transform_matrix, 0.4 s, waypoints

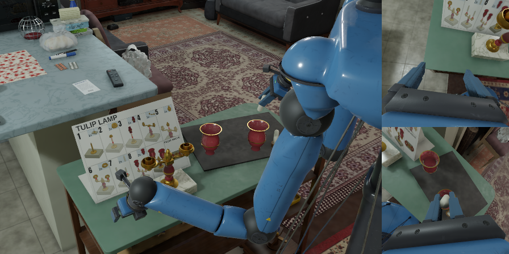R 411 -361 991, 58 2 -81, 45 -84 30, 21. L 533 327 879, 51 -27 -82, -45 -89 2, 94. Base. Camera -124 999 1783, 46 -71 -54, -84 -55 0
right matrix: 0.680 0.447 0.581 0.411 0.536 -0.844 0.022 -0.361 0.500 0.297 -0.814 0.991; gripper: 0.021
left matrix: 0.734 -0.450 0.508 0.533 -0.359 -0.893 -0.272 0.327 0.576 0.017 -0.817 0.879; gripper: 0.094
base: 0.000 0.000 0.000

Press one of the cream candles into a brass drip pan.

right matrix: 0.593 0.557 0.582 0.479 0.583 -0.795 0.166 -0.230 0.555 0.241 -0.796 1.007; gripper: 0.000
